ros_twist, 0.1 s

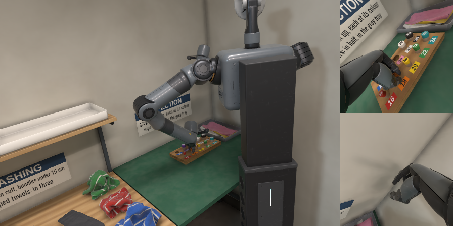R 635 155 453, 39 3 -92, 91 -19 37, 11, tips 17 27 124, 25 66 125, 6 43 74, -13 40 67. L 299 285 47, 5 -4 -100, -98 -21 -4, 7, tips 17 -33 123, 24 -53 124, 6 -59 124, -14 -43 56. Base. Camera -1007 341 770, 94 4 -34, -1 -99 -13

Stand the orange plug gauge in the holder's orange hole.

right_twist: {linear: {x: 0.000, y: 0.000, z: 0.000}, angular: {x: 0.00, y: 0.00, z: 0.00}}
right_gripper: {position: 0.012}
right_thumb: {thumb_x: 0.000, thumb_y: 0.000, thumb_z: 0.000}
right_index: {index_x: 0.000, index_y: 0.000, index_z: 0.000}
right_middle: {middle_x: 0.000, middle_y: 0.000, middle_z: 0.000}
right_ring: {ring_x: 0.000, ring_y: 0.000, ring_z: 0.000}
left_twist: {linear: {x: 0.000, y: 0.000, z: 0.000}, angular: {x: 0.00, y: 0.00, z: 0.00}}
left_gripper: {position: 0.005}
left_thumb: {thumb_x: 0.000, thumb_y: 0.061, thumb_z: 0.011}
left_index: {index_x: 0.000, index_y: -0.020, index_z: 0.000}
left_middle: {middle_x: 0.000, middle_y: -0.050, middle_z: 0.010}
left_ring: {ring_x: 0.000, ring_y: 0.000, ring_z: 0.000}
cmd_vel: {linear: {x: 0.000, y: 0.000}, angular: {z: 0.00}}
